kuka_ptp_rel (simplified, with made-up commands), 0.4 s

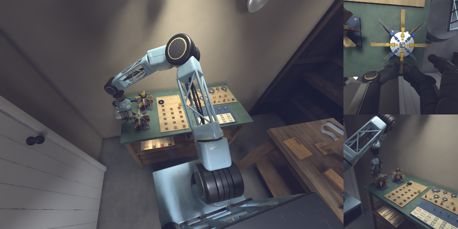R joints 4 56 53 95 -50 64 -107, 651 335 152, -7 -10 -99, -99 11 6, 3, tips 0 -13 176, 30 79 178, 0 13 178, -30 19 178. Torso joints 558. Camera 13 184 903, 60 -16 -79, -26 -96 0

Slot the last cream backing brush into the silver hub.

PTP_REL {A1 -0.14, A2 0.23, A3 -0.25, A4 0.10, A5 -0.20, A6 -0.33, A7 0.17}
GRIP(0.0)
SET_thumb({thumb_x 0.0, thumb_y -9.7, thumb_z 1.7})
SET_middle({middle_x 0.0, middle_y 10.9, middle_z 3.1})
